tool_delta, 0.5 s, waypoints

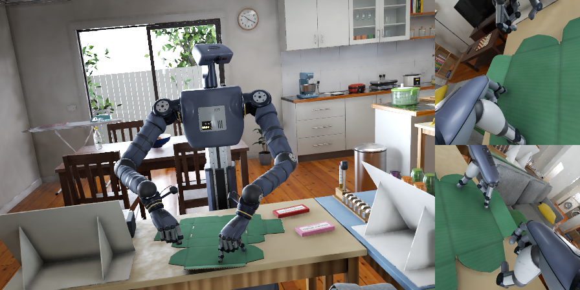R -210 603 1170, 7 99 -9, 62 -11 -78, 22, tips 16 21 108, 17 72 106, 6 44 72, -10 40 64, -21 39 58. L -11 645 1149, -1 100 -2, 80 2 60, 65, tips 14 9 124, 15 -96 126, 6 -45 63, -10 -43 56, -22 -42 51. Base. Camera 659, -2 21 98, 100 9 0

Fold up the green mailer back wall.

R502492528501500499508t500495499i499506501m500500502r500500502l500500502 L499505515498501500485t501487503i501504501m500500500r500501501l501500501 B500500500
